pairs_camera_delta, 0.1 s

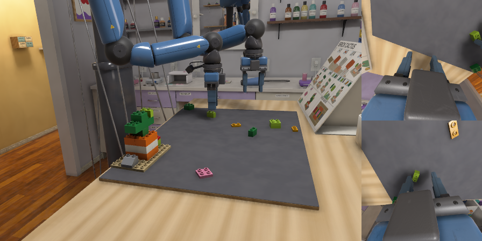R 121 -60 1048, 5 96 29, -21 30 -93, 49. L 284 -125 1103, 5 95 30, -99 1 12, 49. Base. Camera 321, -5 -95 -29

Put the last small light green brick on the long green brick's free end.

R: position x=-1 y=+1 z=+5 rotation rx=-0.6 ry=-12.8 rz=-3.7 | L: position x=+0 y=+0 z=+0 | base forward=+0 left=+0 turn_left=+0.0
